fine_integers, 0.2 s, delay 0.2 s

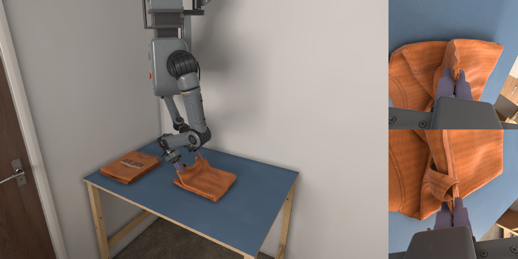R 48 -40 91, 41 -48 -78, 50 -60 63, 7. L 205 81 91, 41 -48 -78, 50 -60 62, 8. Base. Camera -178 -1384 892, 21 91 -37, 97 -23 -1
4775,-3995,9070,23371,8517,3038,729,20472,8118,9075,23405,8550,3039,758,0,0,0

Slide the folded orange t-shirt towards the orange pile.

3770,-2831,6920,22810,8311,3208,568,19537,9198,6841,22900,8365,3208,558,8,-7,0
